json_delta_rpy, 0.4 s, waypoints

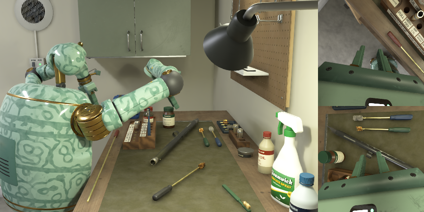R 621 -145 1073, 50 -15 -85, -45 -89 -11, 30. L 432 241 1062, 38 0 -93, -20 -98 -8, 33. Base. Camera -550 -1213 1397, 69 69 -20, 71 -71 -1

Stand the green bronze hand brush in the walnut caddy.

{"right": {"position": {"x": -39.8, "y": -157.9, "z": -19.2}, "rotation": {"roll": 10.6, "pitch": 9.7, "yaw": -13.9}}, "left": {"position": {"x": -0.4, "y": 0.4, "z": 0.1}, "rotation": {"roll": 0.1, "pitch": 0.0, "yaw": 0.0}}, "base": {"forward": 0.1, "left": 0.0, "turn_left": 0.0}}
